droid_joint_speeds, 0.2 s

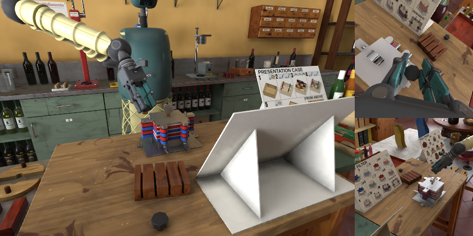R joints 123 40 54 114 77 39 51, 793 -70 180, 54 33 -78, 52 -86 0, 34. Torso joints 617. Base. Camera 1468 -117 388, -91 22 -36, 23 97 0

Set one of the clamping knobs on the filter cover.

[-0.02, 0.07, 0.03, 0.29, -0.40, -0.15, 0.17, 1.00, 0.000, 0.000, 0.000, 0.00]
